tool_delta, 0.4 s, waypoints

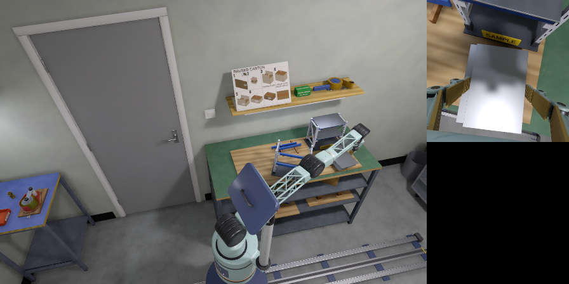R 895 1610 1480, -7 97 23, 96 0 29, 150. Base. Camera 1678, -5 68 73, 100 8 0

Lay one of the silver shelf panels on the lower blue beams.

R512504453497501503490 B500500500
